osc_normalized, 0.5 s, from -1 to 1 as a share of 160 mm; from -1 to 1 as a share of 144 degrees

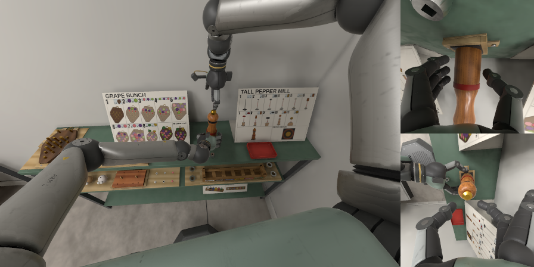R 602 -172 277, 0 0 -100, 99 -13 0, 40, tips 0 -30 145, 23 103 129, 0 27 146, -23 103 129. L 582 -164 66, 75 -40 -53, 47 88 0, 64, tips 0 40 145, 23 -42 147, 0 -42 147, -23 -42 147. Base. Camera 132 -16 635, 64 -13 -76, -19 -98 0

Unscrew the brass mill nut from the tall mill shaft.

[-0.011, 0.003, -0.161, 0.000, 0.000, -0.005, 0.36, 0.000, 0.000, 0.000, 0.000, 0.000, 0.000, 0.000, 0.000, 0.000, 0.000, 0.000, 0.000, 0.070, -0.039, -0.029, 0.000, 0.000, 0.000, 0.33, 0.000, -0.064, -0.001, 0.000, 0.060, 0.000, 0.000, 0.060, 0.000, 0.000, 0.060, 0.000, 0.000, 0.000, 0.000]
